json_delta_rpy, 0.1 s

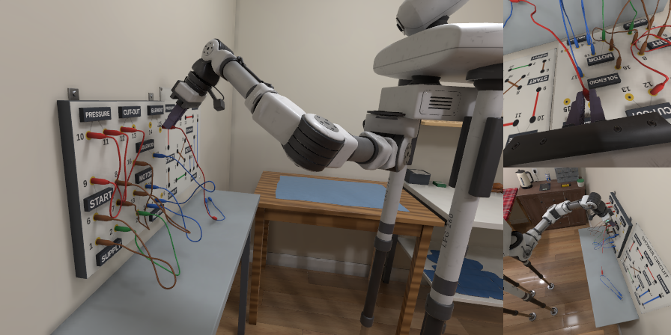R 847 -2 1167, 58 -7 -81, 13 99 1, 11. Base. Camera 615 773 1247, 0 -97 -24, -100 -1 6

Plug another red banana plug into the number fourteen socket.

{"arm": {"position": {"x": 5.4, "y": 0.4, "z": 1.0}, "grip": 0.00}}
